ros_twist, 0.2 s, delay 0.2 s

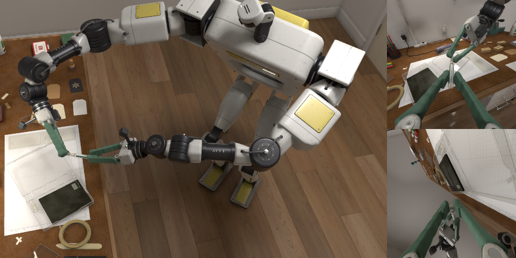R 764 -431 99, 39 81 -45, -46 -25 -85, 12. L 722 -333 103, 44 -83 -35, -89 -36 -26, 11. Camera 1369 333 1386, -58 -26 -77, -50 86 9

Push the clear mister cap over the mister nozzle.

right_twist: {linear: {x: -0.013, y: 0.025, z: -0.001}, angular: {x: 0.00, y: 0.00, z: 0.00}}
right_gripper: {position: 0.000}
left_twist: {linear: {x: -0.001, y: -0.001, z: 0.000}, angular: {x: 0.00, y: 0.00, z: 0.00}}
left_gripper: {position: 0.000}
